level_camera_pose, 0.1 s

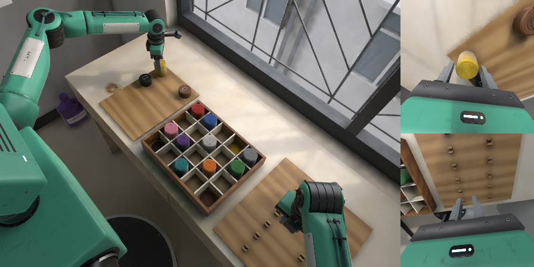R 258 746 180, 0 100 0, 69 0 -72, 25. L -163 862 914, 1 100 0, -4 0 -100, 64. Base. Camera 935, 2 85 53, 100 -2 0
R564687295500600500569500428025 L459716479501600500496500400064 B500500500

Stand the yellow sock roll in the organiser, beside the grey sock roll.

L459716479501600500496500400024
